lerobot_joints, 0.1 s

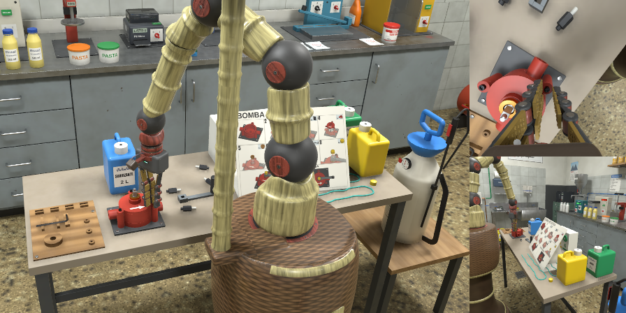R joints -38 9 43 104 -1 23 93, 384 273 83, 0 0 -100, -81 -59 0, 15. Torso joints 295. Base. Camera -930 528 1012, 81 -32 -50, -33 -94 6
{"j1.pos": -37.7, "j2.pos": 9.3, "j3.pos": 42.9, "j4.pos": 104.2, "j5.pos": -0.8, "j6.pos": 23.3, "j7.pos": 92.6, "grip.pos": 12, "t1.pos": 294.8, "forward.pos": 0.0, "left.pos": 0.0, "turn_left.pos": 0.0}

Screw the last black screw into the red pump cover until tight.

{"j1.pos": -37.6, "j2.pos": 9.0, "j3.pos": 42.9, "j4.pos": 104.7, "j5.pos": -0.7, "j6.pos": 23.0, "j7.pos": 60.9, "grip.pos": 12, "t1.pos": 294.8, "forward.pos": 0.0, "left.pos": -0.1, "turn_left.pos": 0.0}
